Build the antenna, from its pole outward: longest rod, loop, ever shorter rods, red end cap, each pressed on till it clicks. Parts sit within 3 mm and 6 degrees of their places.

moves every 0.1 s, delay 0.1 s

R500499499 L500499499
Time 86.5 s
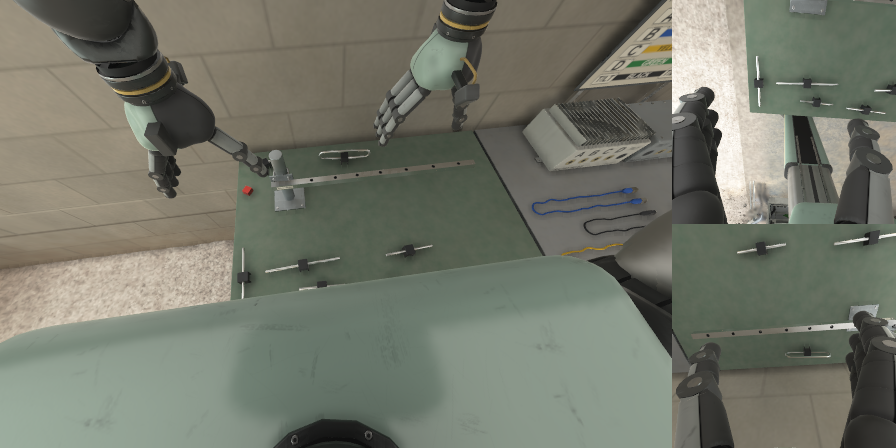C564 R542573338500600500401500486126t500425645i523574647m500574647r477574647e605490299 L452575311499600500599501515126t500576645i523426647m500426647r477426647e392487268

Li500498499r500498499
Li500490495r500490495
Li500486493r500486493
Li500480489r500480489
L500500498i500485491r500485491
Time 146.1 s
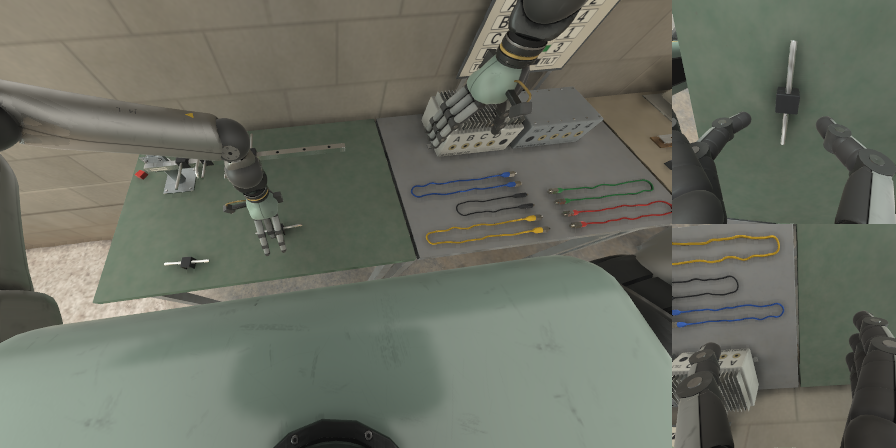C564 R575588352500600500401500486126t500425645i523574647m500574647r477574647e618498293 L455653328500600498478502598066t500542645i523398630m500459646r477398629e398539305

hold
L500512500t500497500m500504500
L501525500t500493500m500507500
L501529500t500490500m500510500
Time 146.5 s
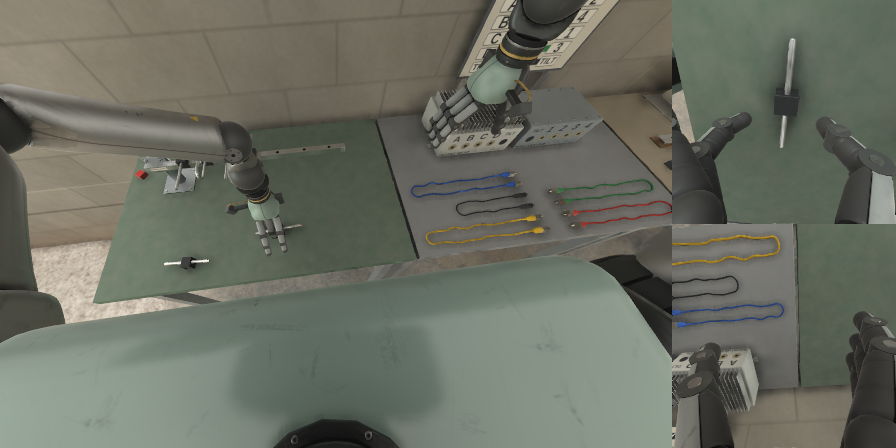C564 R575588352500600500401500486126t500425645i523574647m500574647r477574647e618498293 L455657328500600497478503597063t500541645i523398630m500461646r477398629e398541306

L501524500t500488500m500511500
L500514499t500488500m500511500
L499505499t500488500m500511500
Lt500488500m500511501
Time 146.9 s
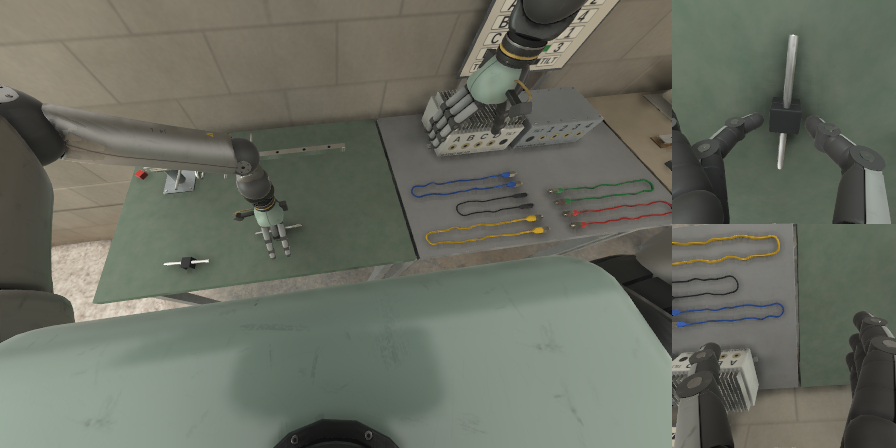C564 R575588352500600500401500486126t500425645i523574647m500574647r477574647e618498292 L455666328500600497478503598038t500529645i523398630m500473646r477398629e401548307

Lt500490497i500502501m500515496r500502502
Lt500477490i500505504m500534483r500504503
Lt500465480i500506505m500549465r500506505
Lt500464480i500506505m500549465r500506505
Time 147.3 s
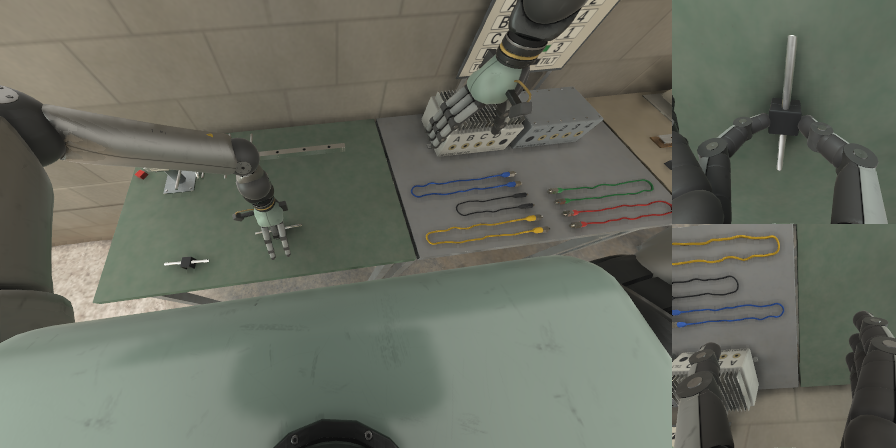C564 R575588352500600500401500486126t500425645i523574647m500574647r477574647e618498293 L455666329500600497478503598025t500523644i523401632m500479646r477400631e400548307

Lt500462478i500506505m500552462r500506505
Li500507505m500552461r500507505
Li500507504r500507504
Li500507504m500553460r500507504
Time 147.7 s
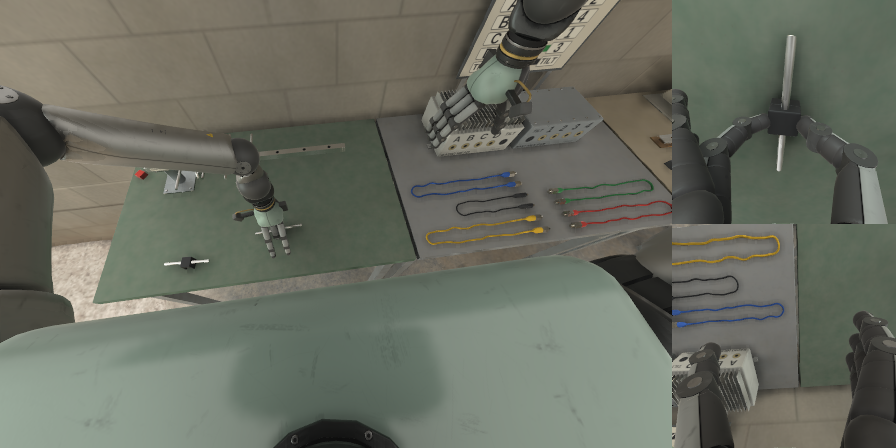C564 R575588352500600500401500486126t500425645i523574647m500574647r477574647e618498293 L455666328500600497478503598024t500522644i523408638m500479646r477408637e400548307

Li500507504r500507504
L500497499i500507504r500506504
L500488500500498500500i500507504r500506503
L500477503500494500500i500506503r500506503e498485499
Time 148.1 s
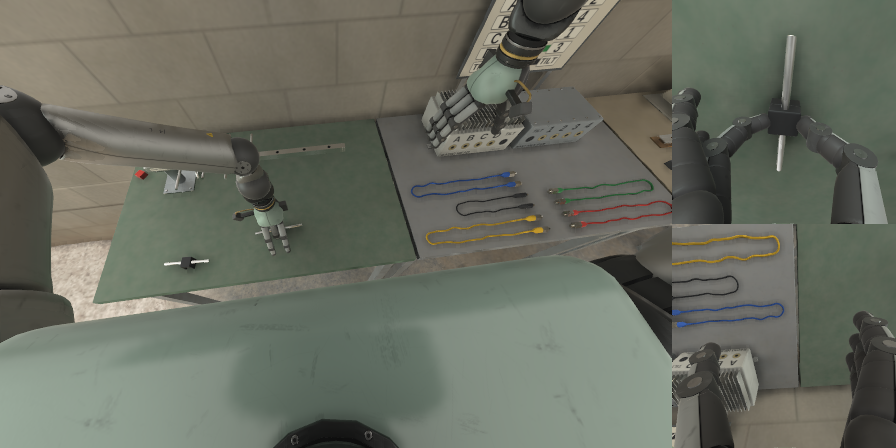C564 R575588352500600500401500486126t500425645i523574647m500574647r477574647e618498293 L455665328500600497478503597024t500522644i523417643m500479646r477416642e400548307

L500467514500485500500r500506503e499481499
L501462525500476500500e502481500
L502459533500471500500
L503459536500470500500
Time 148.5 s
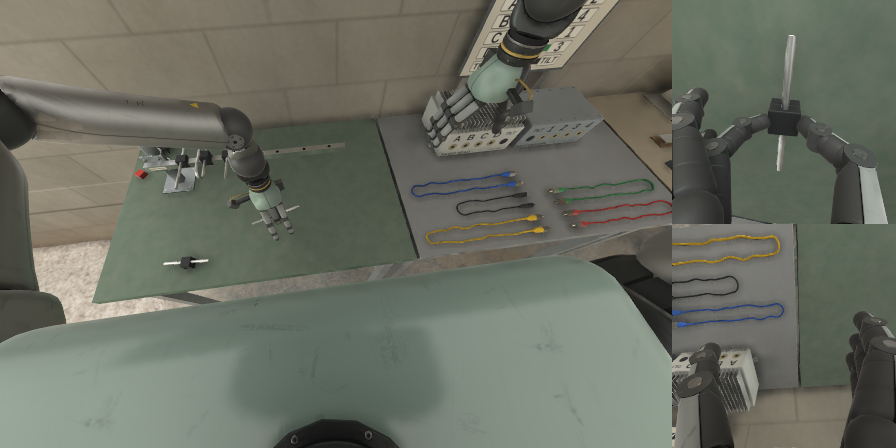C564 R575588352500600500401500486126t500425645i523574647m500574647r477574647e618497293 L456650337501600498452502588024t500522644i523421645m500479646r477422645e400540306

L503460538500469500500
L502461540500468499500
L502466542500469499500
L502471545500469500500
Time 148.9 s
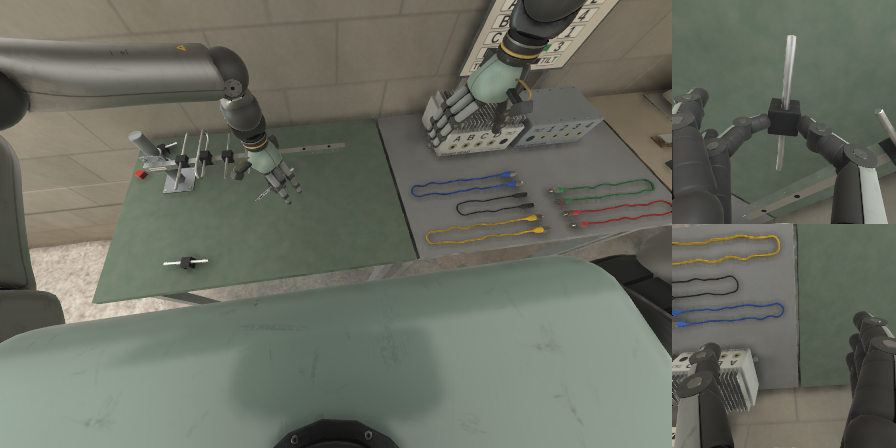C564 R575588352500600500401500486126t500425645i523574647m500574647r477574647e618497292 L457633354503600499417503556024t500522644i523421645m500479646r477423645e403534307

L503480548500469500500e535493514
L504487552500469500500e545496516
L503493550501472500500e549504516
L502498544501475499500e551512514
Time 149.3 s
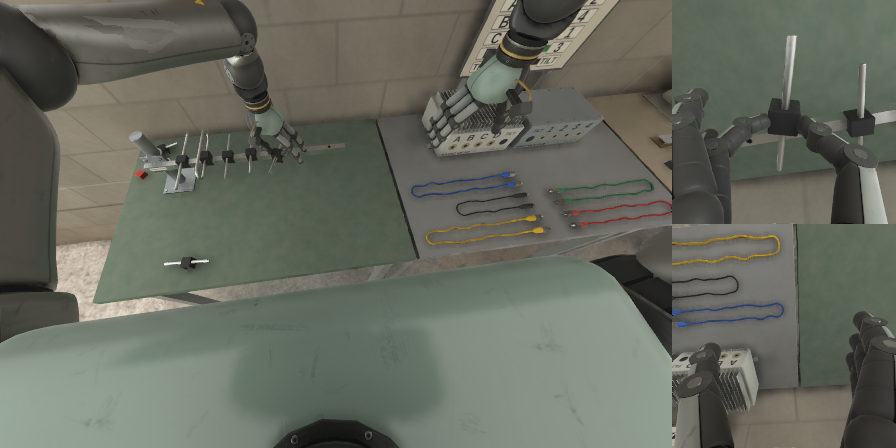C564 R575588352500600500401500486126t500425645i523574647m500574647r477574647e618497292 L458626376503600499401503513024t500522644i523421645m500479646r477423645e418531313

L501500533501480499500e545512510
L500499524501486500500e540512507
L498498512501493500500
hold
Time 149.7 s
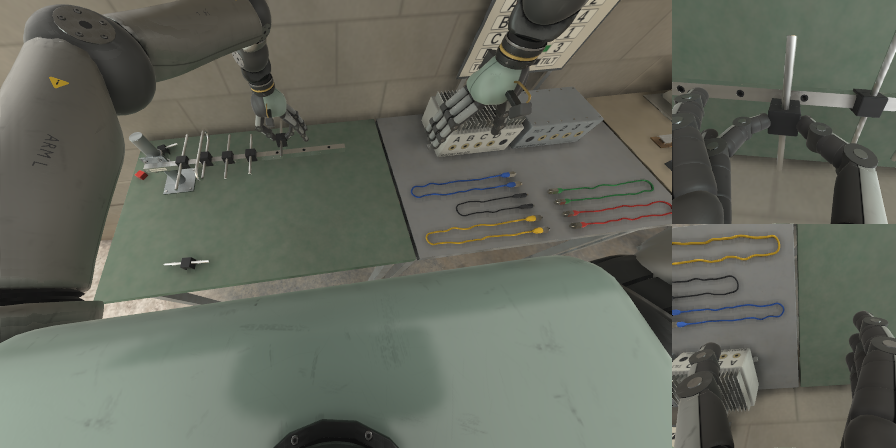C564 R575588351500600500401500486126t500425645i523574647m500574647r477574647e618497292 L459626390504600501401504487024t500522644i523421645m500479646r477423645e436535317

hold
hold
hold
hold
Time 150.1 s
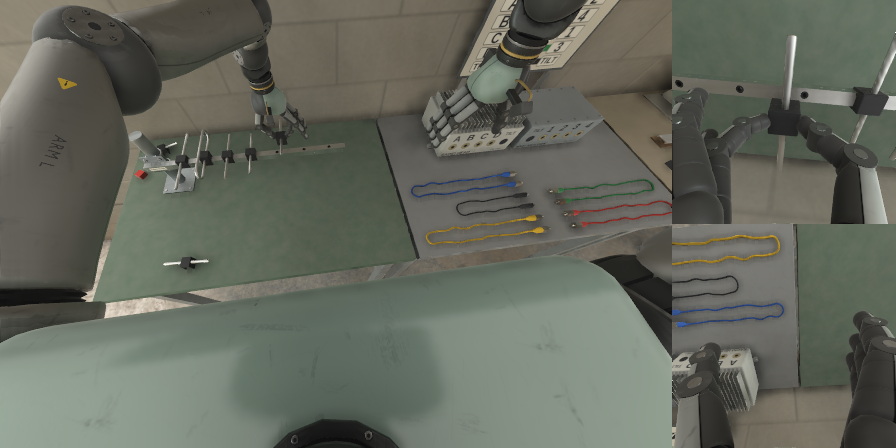C564 R575588351500600500401500486126t500425645i523574647m500574647r477574647e618497292 L459625390504600501401504486024t500522644i523421645m500479646r477423645e438536318

L500500496
hold
hold
hold
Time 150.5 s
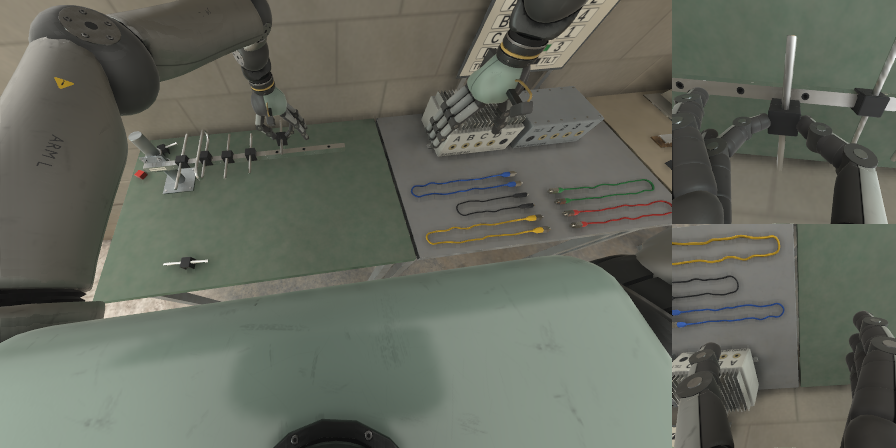C564 R575588351500600500401500486126t500425645i523574647m500574647r477574647e618497292 L459626390504600501401504486024t500522644i523421645m500479646r477423645e437536317

L491502494
L484506491501500500500
L483509491
L487511492501500499500
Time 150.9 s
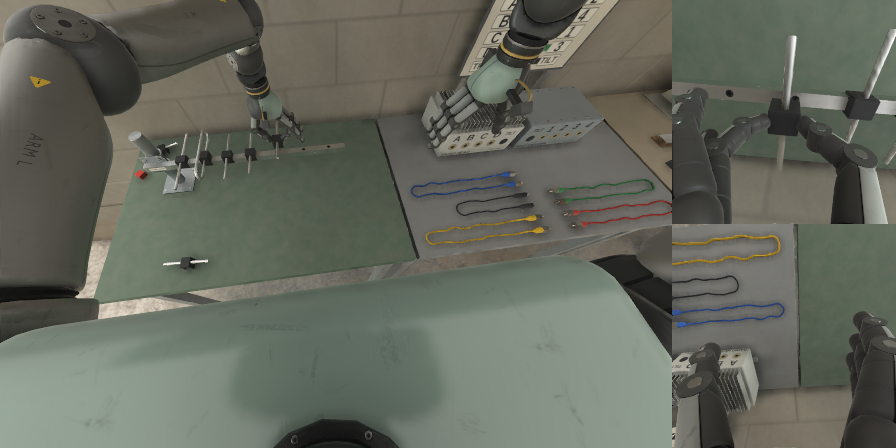C564 R575588351500600500401500486126t500425645i523574647m500574647r477574647e618497292 L455628388504600502401504486024t500522644i523421645m500479646r477423645e432536317

L493511495
L497510497
L500509498
L500509498
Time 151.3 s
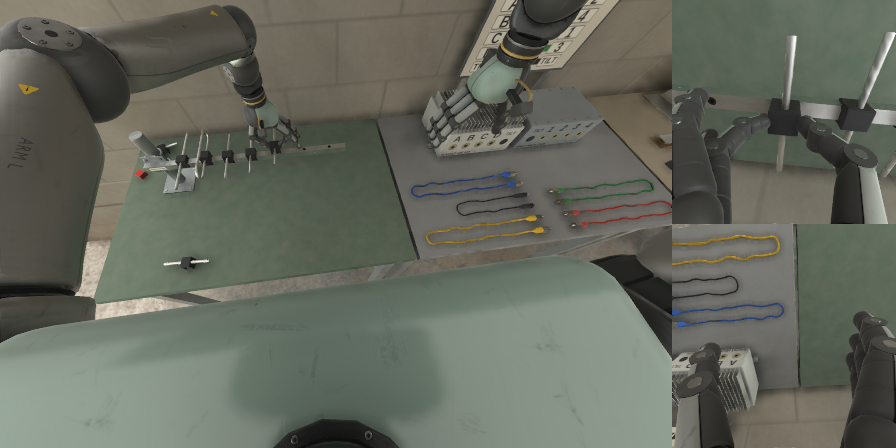C564 R575588351500600500401500486126t500425645i523574647m500574647r477574647e618497292 L453633387504600502401505486024t500522644i523421645m500479646r477423645e427538316

L499508498
L499507498
hold
hold
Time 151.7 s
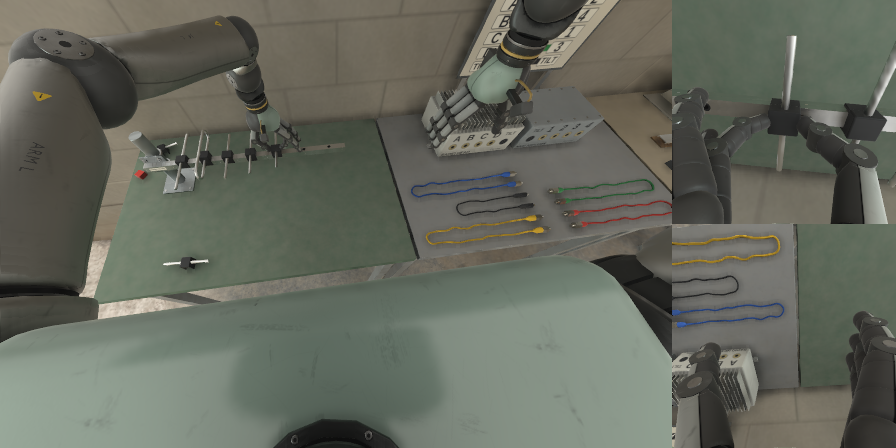C564 R575588351500600500401500486126t500425645i523574647m500574647r477574647e618497292 L453636387504600502401505486024t500521644i523421645m500479646r477423645e427540317

L499499498
hold
L499500498
L499504498
L498508498
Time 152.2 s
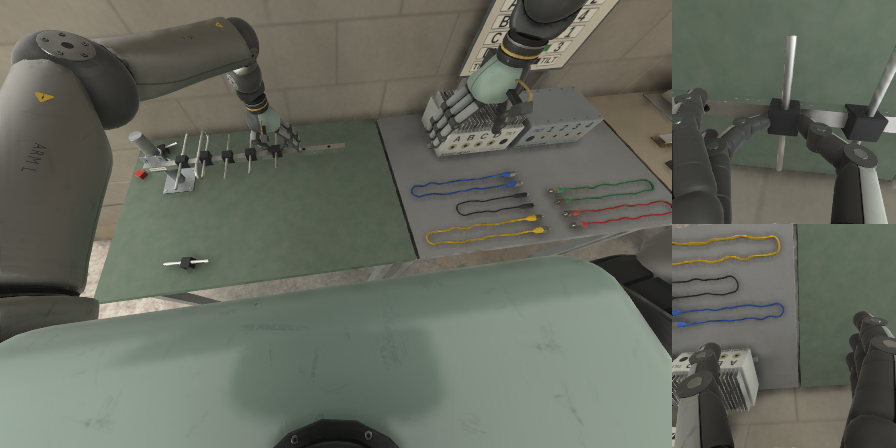C564 R575588351500600500401500486126t500425645i523574647m500574647r477574647e618497292 L453637387504600503401505486024t500521644i523421645m500479646r477423645e427541317

L498510497
L499513497
L499515498
L499516498
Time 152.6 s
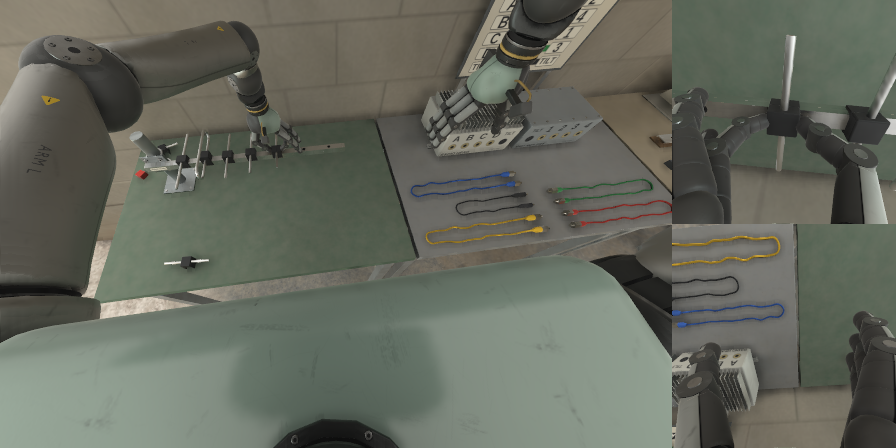C564 R575588352500600500401500486126t500425645i523574647m500574647r477574647e618498294 L452638388504600503401505486024t500520643i523421645m500479645r477423645e427542318

hold
hold
L499510498
L499505497
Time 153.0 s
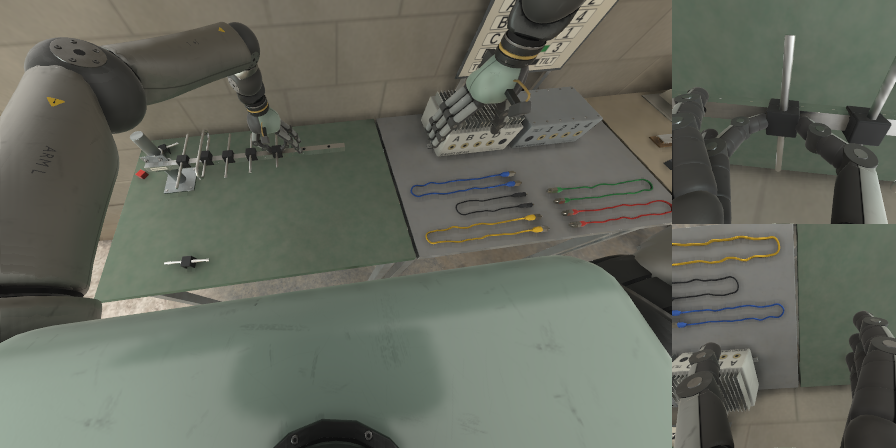C564 R575588352500600500401500486126t500425645i523574647m500574647r477574647e617498294 L452638389505600503401505486024t500520643i523421645m500478645r477423645e428542318

L499501498
L499497498
L499496497
hold
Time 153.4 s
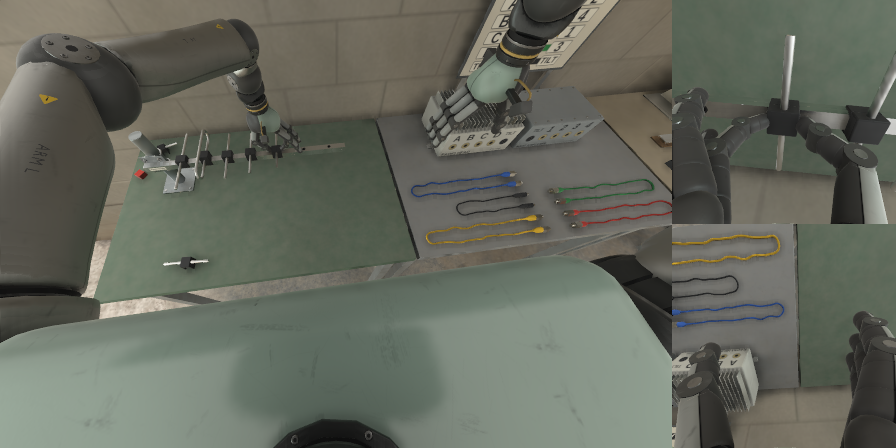C564 R575588352500600500401500486126t500425645i523574647m500574647r477574647e618497292 L453637387505600502401505486024t500520643i523421645m500479646r477423645e428541317

hold
L499498498t500471486i500501500m500544474
Lt500489496m500517494
Lt500501500i500499500m500500501
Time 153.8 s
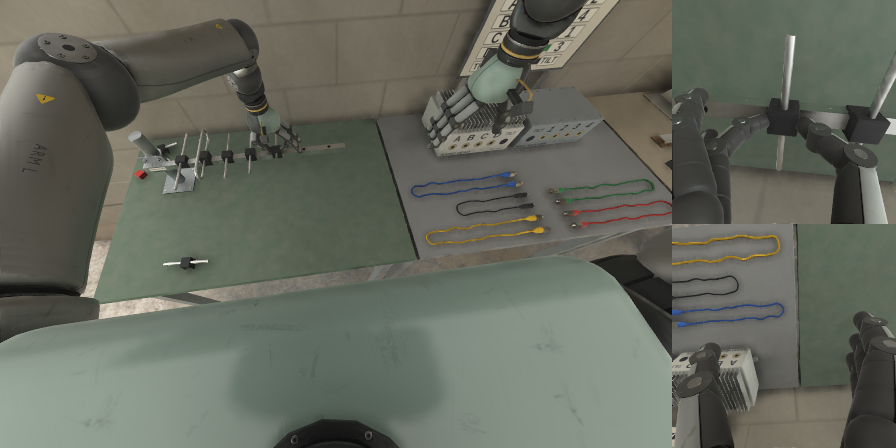C564 R575588351500600500401500486126t500425645i523574647m500574647r477574647e618497292 L453637387505600502401505486025t500521643i523422645m500478646r477423645e427541316

L499499498i500499500
Lm500501500
L499497498t500500499m500500499
L499487497500499500500t500502500m500498499
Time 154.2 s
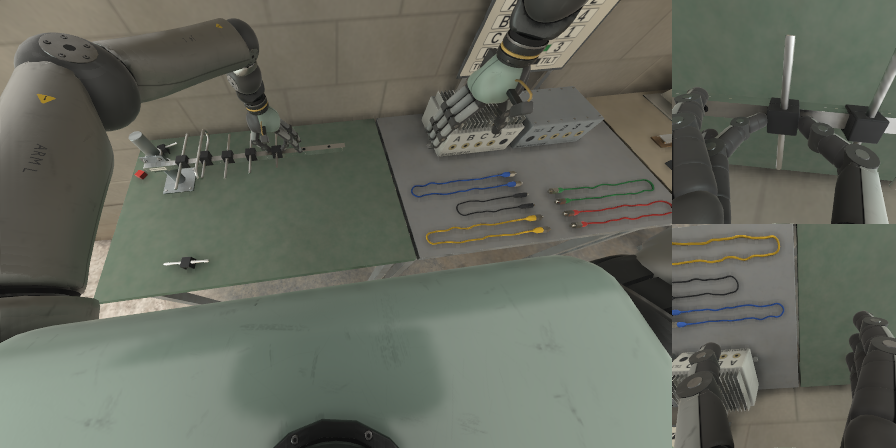C564 R575588351500600500401500486126t500425645i523574647m500574647r477574647e618497292 L453637387504600503401505486029t500523644i523421645m500476647r477423645e427541317

L498478495500498500500t500508500i500492496m500494499r500492496
L490477486499493500500t500512501i500486492m500490500r500486492
L481481475499487500500t500514501i500486492m500488500r500486492e466484489
L474487467499484500500t500514501i500487491m500488500r500487491
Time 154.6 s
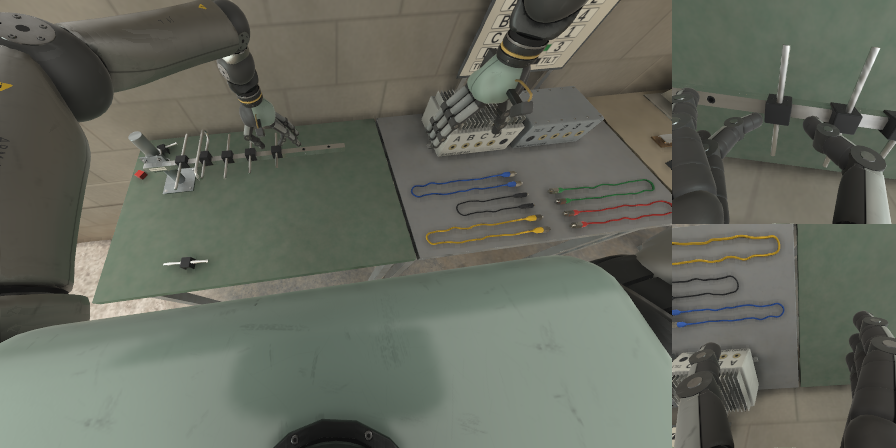C564 R575588351500600500401500486126t500425645i523574647m500574647r477574647e618497292 L450629383504600502402504478044t500531644i523412640m500469646r477413640e422536315

L470492461499482500500i500490492r500489493
L469495460499482500500i500492493r500492494e454494477
L470497461499482500500r500494495e461490476
L472498461499482500500i500497497
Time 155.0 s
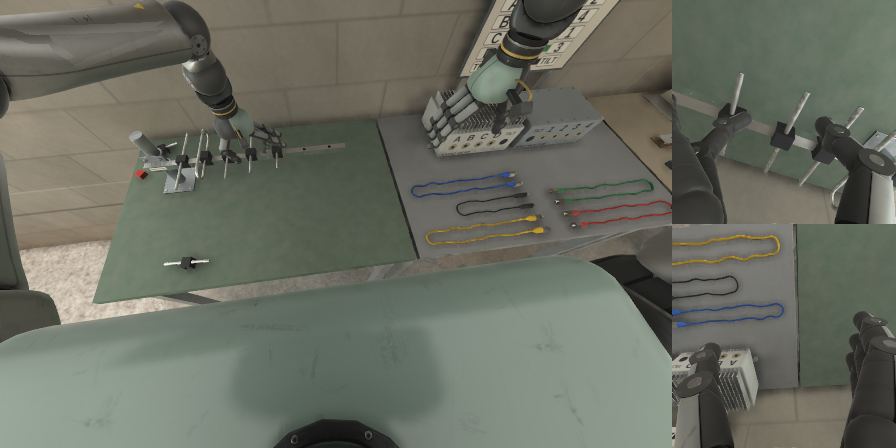C564 R575588351500600500401500486126t500425645i523574647m500574647r477574647e618498292 L438626368503600503412504454064t500541645i523400631m500459646r477401632e402532306

L471500460499482500500r500498498
L470502460499482500500i500499499
L470505460499482500500
L470508461499482500500r500497498
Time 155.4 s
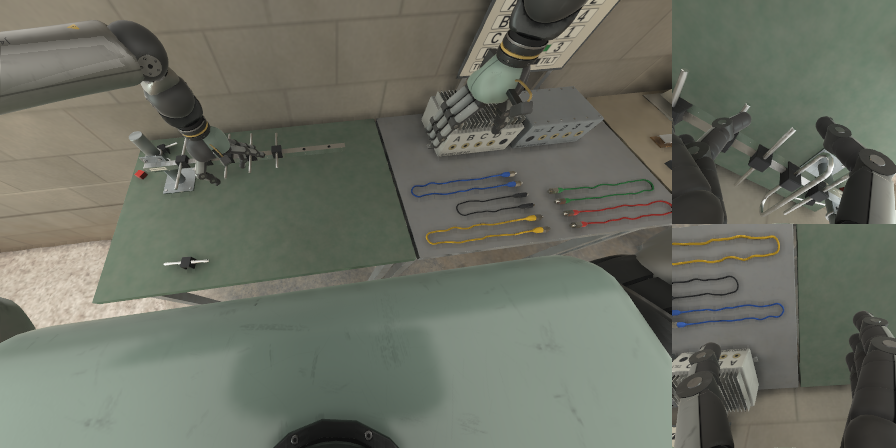C564 R575588352500600500401500486126t500425645i523574647m500574647r477574647e618497292 L425626351502600503428504431065t500542645i523398629m500459646r477403634e384531293

L471510462499482500500e473508469
L472513463499482500500r500496497e476508469
L473515463499482500500r500496496e478509468
L473518464499482500500
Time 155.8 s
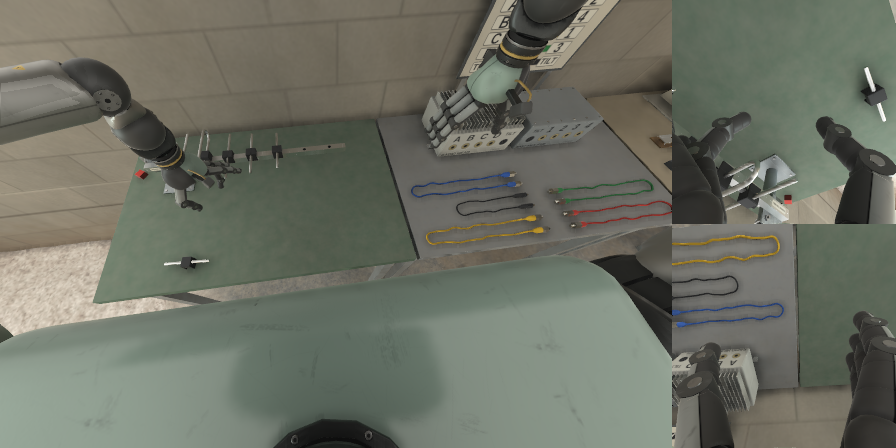C564 R575588352500600500401500486126t500425645i523574647m500574647r477574647e618497293 L413632335502600503449503414065t500542645i523398629m500459646r477400631e372535278

L473519464500482500500r500497497
L473520464500482500500r500498498
L474521465499482500500
L474522465499482500500
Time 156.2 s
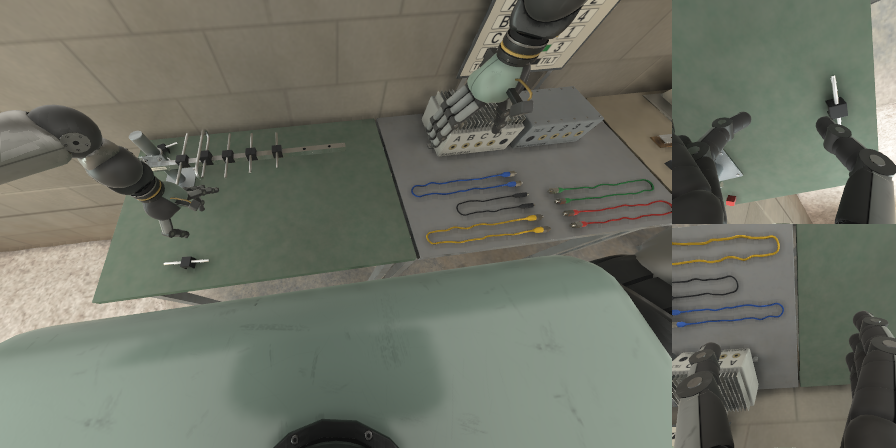C564 R575588352500600500401500486126t500425645i523574647m500574647r477574647e618497293 L401640320501600503475503403065t500542645i523398629m500459646r477401632e363540262

L475521466500482500500
L476520468500483500500r500497498
L479517472500486500500
L484513479500489501500r500496496
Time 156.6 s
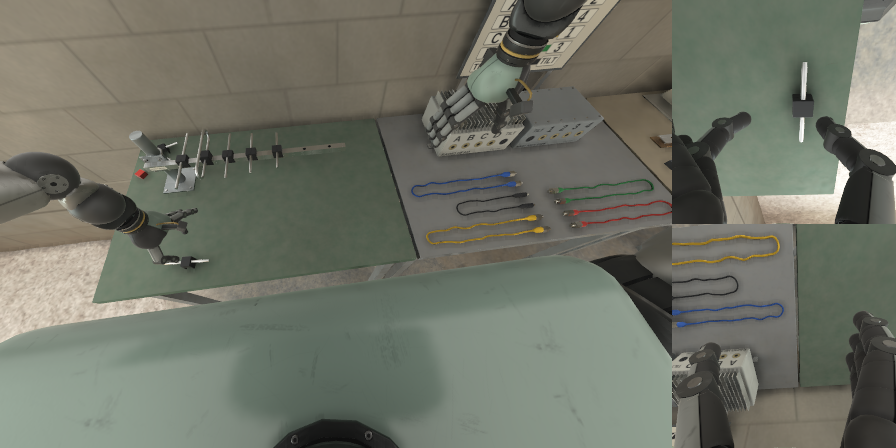C564 R575588352500600500401500486126t500425645i523574647m500574647r477574647e618497293 L390649306501600503500503400065t500542645i523398629m500459646r477401632e359546246

L489509484500492501500
L495504491500496500500
L499501497
hold
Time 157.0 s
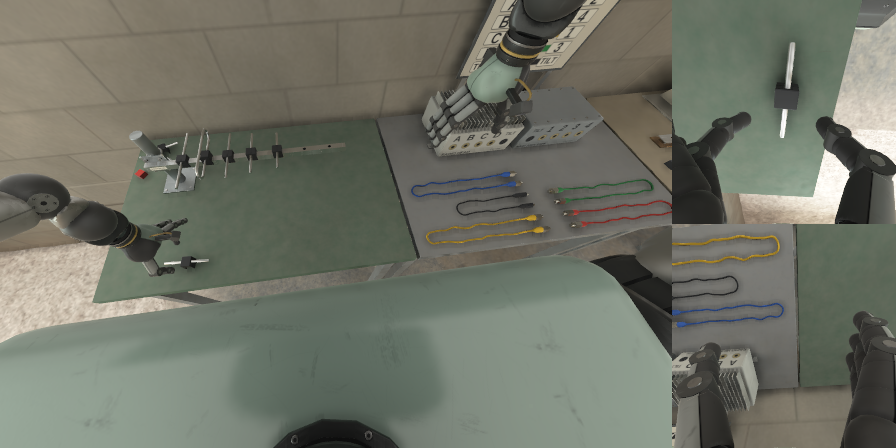C564 R575588352500600500401500486126t500425645i523574647m500574647r477574647e618497293 L386653300500600503510503401065t500542645i523398629m500459646r477398629e358548239

hold
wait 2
L501499500
hold
L502499500
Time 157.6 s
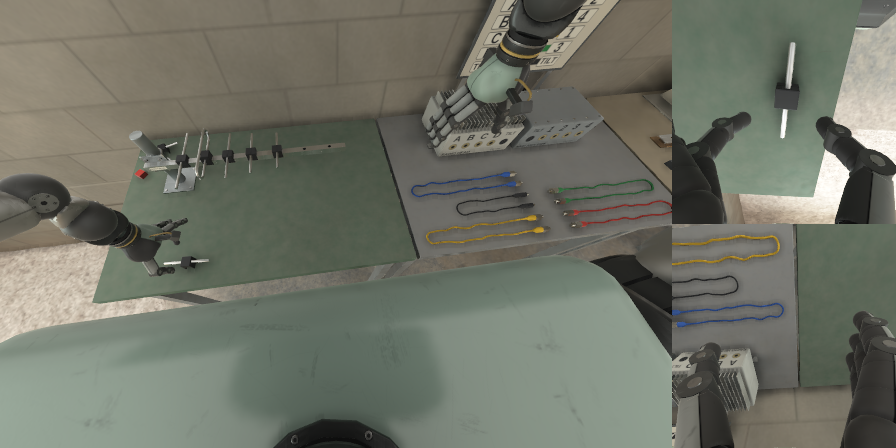C564 R575588352500600500401500486126t500425645i523574647m500574647r477574647e618497293 L386653301500600503510503401065t500542645i523398629m500459646r477398629e358548239

hold
hold
L500499499
L501505499t500497500m500503500
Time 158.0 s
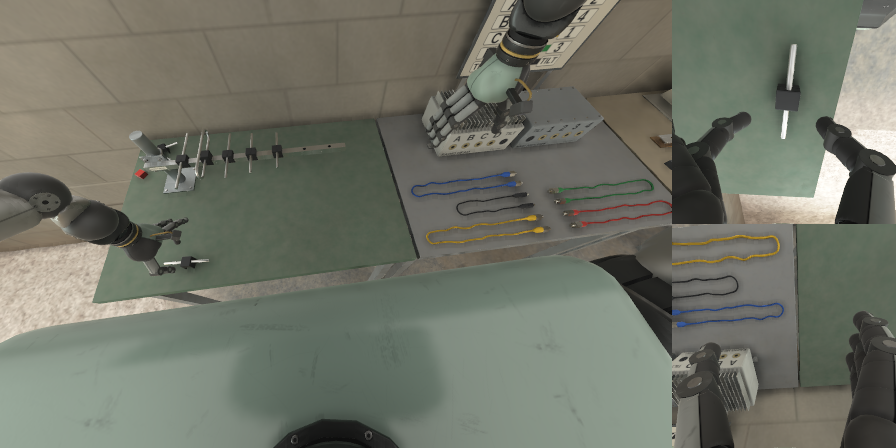C564 R575588352500600500401500486126t500425645i523574647m500574647r477574647e618497293 L387653301500600503510503401065t500542645i523398629m500459646r477398629e358548239

L502517498t500493500m500507500
L502526498500501500500t500490500m500510500
L501526499t500488500m500511500
L501519499t500488500m500511500
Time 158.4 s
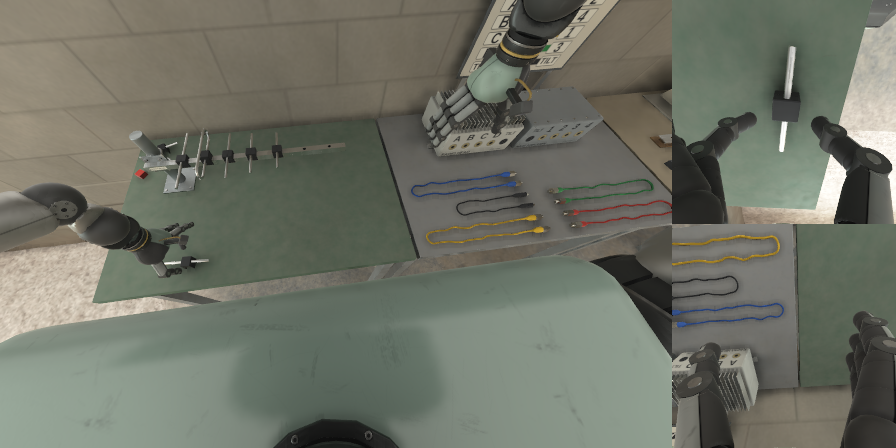C564 R575588352500600500401500486126t500425645i523574647m500574647r477574647e618497293 L387661300500600502509502400052t500536645i523398629m500466646r477398629e358549242

L501509499t500488500m500511500
L501502499t500489500m500511500
Lt500491498i500501501m500513497r500502502
Lt500478491i500503502m500532485r500504504
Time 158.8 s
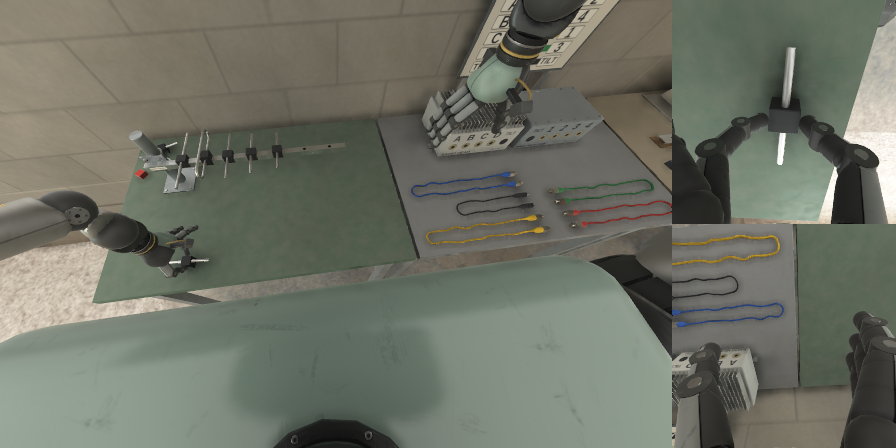C564 R575588352500600500401500486126t500425645i523574647m500574647r477574647e618497293 L387665300500600502509502400029t500524645i523398629m500477647r477398629e358551244

Lt500466481i500505504m500548467r500506505
Lt500462477i500506505m500552461r500506505
Lt500462478i500506504m500553461r500506505
Li500506505r500506505
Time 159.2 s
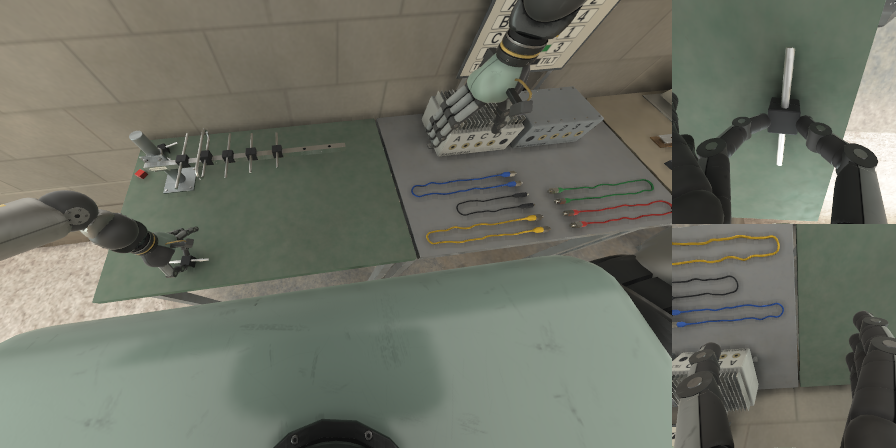C564 R575588352500600500401500486126t500425645i523574647m500574647r477574647e618497293 L387665300500600502509502400024t500521643i523403633m500479645r477404634e358551244

Li500507504r500507505
Li500506504
Li500507504
Lr500503502
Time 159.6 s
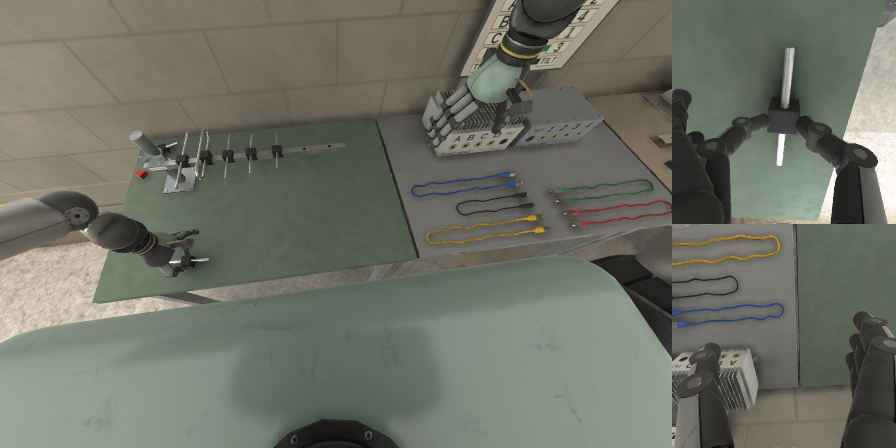C564 R575588352500600500401500486126t500425645i523574647m500574647r477574647e618497293 L387665300500600502509502400024t500521643i523411638m500479645r477411640e358550244

L500495499i500505503r500504502
L500485499500502500500
L506476503500505500500i500504503
L516472512500508500500i500504503r500504502
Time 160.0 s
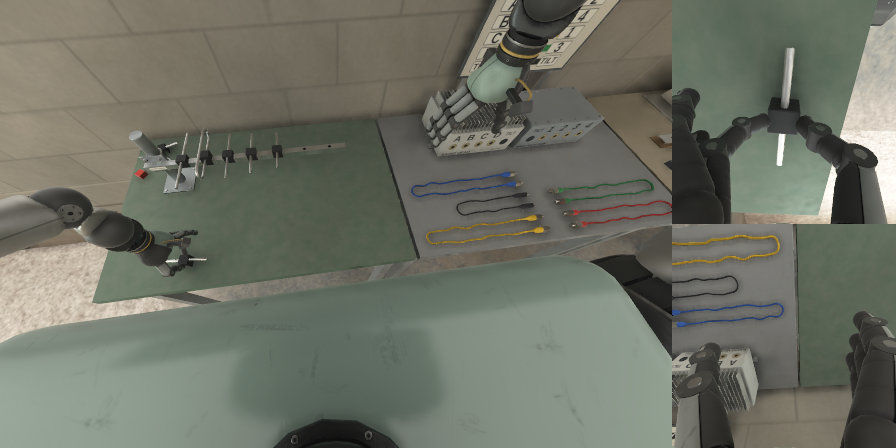C564 R575588352500600500401500486126t500425645i523574647m500574647r477574647e618497293 L387661300500600502507502400024t500521643i523416641m500479645r477415642e358550243

L525470520500512500500i500505503r500504502e503489526
L529468524500514500500
L530466525500514500500i500504501r500503501
L530466523500514500500
